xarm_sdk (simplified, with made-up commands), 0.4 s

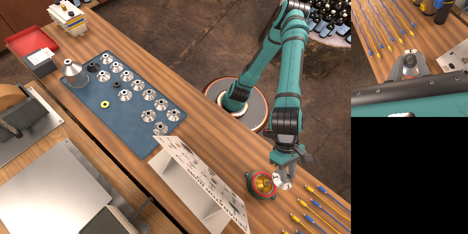R 508 519 215, 8 70 -71, 99 -11 0, 30. Base. Camera 961 376 874, -31 -35 -88, -84 53 8
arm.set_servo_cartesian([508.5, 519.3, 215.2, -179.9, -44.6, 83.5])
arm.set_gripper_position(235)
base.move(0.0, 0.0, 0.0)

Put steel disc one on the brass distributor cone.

arm.set_servo_cartesian([508.9, 521.5, 171.4, -179.6, -39.9, 83.2])
arm.set_gripper_position(0)
base.move(0.0, -0.2, 0.0)
